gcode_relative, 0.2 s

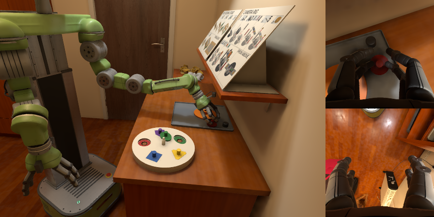R 417 -322 26, 0 0 -100, 70 71 0, 126, tips 18 -74 147, 18 74 147, -18 74 147, -18 -74 147. L 760 391 43, 68 2 -73, 3 -100 0, 27, tips 18 21 146, 18 -21 146, -18 -21 147, -18 21 146. Base. Camera 946 -510 551, -44 77 -46, 86 51 3

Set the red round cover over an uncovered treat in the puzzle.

T2 G91 G1 X-0.4 Y0.0 Z-2.4 A0.0 B0.0 C0.0 S18.8
T2 M100 (thumb) 0.0 -2.0 0.0
T2 M100 (index) 0.0 2.0 0.0
T2 M100 (middle) 0.0 2.0 0.0
T2 M100 (ring) 0.0 -3.0 0.0
